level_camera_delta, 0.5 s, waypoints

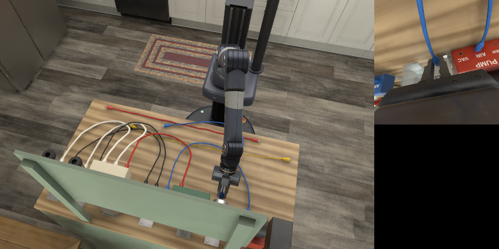R 134 1225 437, -15 84 -52, 97 1 -26, 16. Base. Camera 1288, -1 84 54, 100 1 0

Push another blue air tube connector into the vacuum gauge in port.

R498508482500500500485
